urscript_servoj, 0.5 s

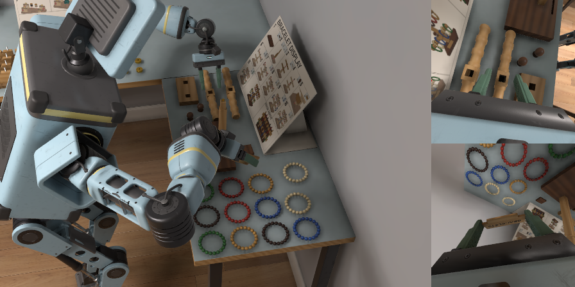R joints 147 61 -117 134 -116 66 -140, 493 -244 236, 63 7 -77, -51 79 -34, 89. L joints 97 50 -81 78 -68 72 -77, 556 263 62, -6 -55 -84, -99 11 0, 49. Torso joints 419. Base. Camera 92 -1253 1481, 21 64 -74, 96 -29 1
servoj([2.5721, 1.0716, -2.0344, 2.3437, -2.0208, 1.1470, -2.4365]) # right
rq_move(49) # right
servoj([1.6958, 0.8799, -1.4182, 1.3581, -1.1792, 1.2599, -1.3366]) # left
rq_move(141) # left
set_torso([0.419])
set_base([0.000, 0.000, 0.0000])

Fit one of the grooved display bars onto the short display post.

servoj([2.5733, 1.0718, -2.0337, 2.3442, -2.0199, 1.1478, -2.4366]) # right
rq_move(69) # right
servoj([1.6558, 0.8589, -1.4632, 1.3142, -1.1701, 1.1962, -1.3963]) # left
set_base([0.000, 0.000, -0.0001])
